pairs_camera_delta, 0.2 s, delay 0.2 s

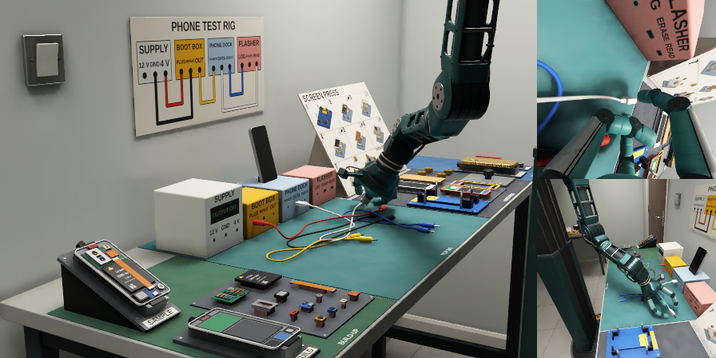R 240 52 1762, -17 47 87, 51 -71 48, 40, tips 0 29 108, 24 14 152, -25 14 153. Base. Camera 454, -1 -98 -22

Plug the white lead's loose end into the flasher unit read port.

position x=+0 y=+0 z=+0 rotation rx=+0.0 ry=+0.0 rz=+0.0 grip=-19 thumb thumb_x=+0 thumb_y=-25 thumb_z=+37 index index_x=+1 index_y=+0 index_z=+0 middle middle_x=+4 middle_y=-2 middle_z=-1 | base forward=+0 left=+0 turn_left=+0.0
